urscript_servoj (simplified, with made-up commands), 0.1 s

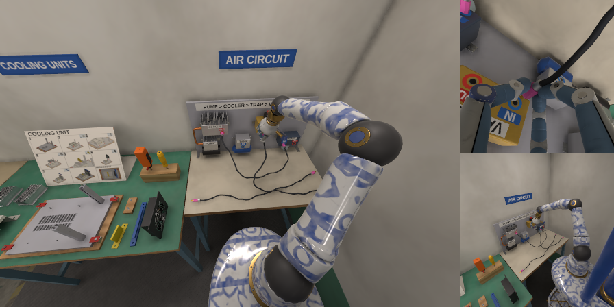R joints 52 38 59 91 -39 48 -81, 631 -87 209, 38 5 -92, -13 99 -1, 8, tips 0 -18 146, 5 7 142, -6 7 144. Torso joints 560. Base. Camera 21 143 735, 69 -6 -72, -9 -100 0
servoj([0.8992, 0.6710, 1.0334, 1.5948, -0.6720, 0.8332, -1.4205])
rq_move(241)
set_thumb([0.000, -0.018, 0.146])
set_index([0.005, 0.007, 0.142])
set_middle([-0.006, 0.007, 0.144])
set_torso([0.560])
set_base([0.000, 0.000, 0.0000])

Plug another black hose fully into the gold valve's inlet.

servoj([0.8840, 0.7050, 1.0371, 1.5462, -0.6761, 0.8592, -1.4677])
rq_move(248)
set_thumb([0.000, 0.004, 0.135])
set_index([-0.011, -0.006, 0.130])
set_middle([0.013, -0.007, 0.128])
set_base([0.000, 0.000, -0.0001])
